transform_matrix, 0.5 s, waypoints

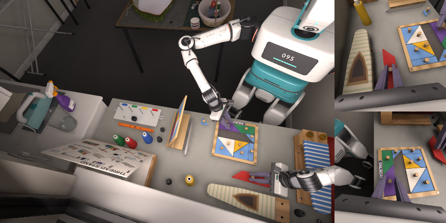R 400 -61 43, -11 50 -86, 98 22 0, 30. L 574 181 37, 20 -48 -86, -92 -39 0, 14. Base. Camera 848 33 1013, -27 -40 -88, -65 75 -14
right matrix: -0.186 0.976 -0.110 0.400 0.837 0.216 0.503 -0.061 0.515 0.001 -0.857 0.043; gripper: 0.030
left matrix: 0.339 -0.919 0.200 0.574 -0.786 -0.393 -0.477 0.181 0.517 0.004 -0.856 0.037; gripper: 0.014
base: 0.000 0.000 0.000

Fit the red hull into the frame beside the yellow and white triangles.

right matrix: 0.007 1.000 0.007 0.407 0.858 -0.010 0.514 -0.091 0.514 0.003 -0.858 0.077
left matrix: 0.339 -0.919 0.200 0.540 -0.786 -0.394 -0.477 0.139 0.517 0.005 -0.856 0.076; gripper: 0.007
